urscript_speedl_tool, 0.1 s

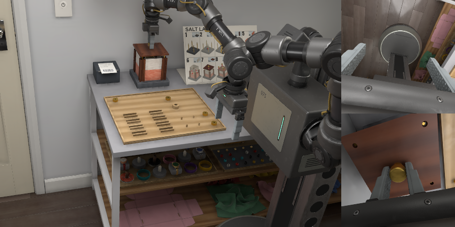R -38 785 1931, 0 100 0, 26 0 -97, 27. L 226 674 1061, 0 100 0, -33 0 94, 110. Base. Camera 982, 4 52 85, 100 -8 0

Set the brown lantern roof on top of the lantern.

speedl(in_tool([-0.002, -0.004, 0.041, 0.00, 0.00, 0.00]), a=5) # right
rq_move(216) # right
speedl(in_tool([0.000, 0.000, 0.000, 0.00, 0.00, 0.00]), a=5) # left
rq_move(0) # left
set_base([0.000, 0.000, 0.00])
